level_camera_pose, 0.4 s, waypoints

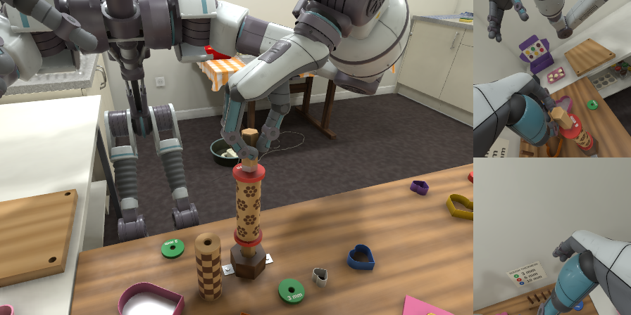R -199 73 322, 77 63 -11, -11 -4 -99, 119, tips 21 -14 152, 30 130 154, 6 130 155. L 34 238 415, 0 100 -1, 91 0 42, 8, tips 22 -47 151, 33 -79 154, 9 -73 152. Camera 539, 0 54 84, 100 -1 0
R450518331577563489489496401119t500500500i500500500m500500500 L508560354500600499591500542008t500500500i500500500m500500500

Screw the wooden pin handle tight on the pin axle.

L509559354500600500599500517024t500514503i501496500m500491502
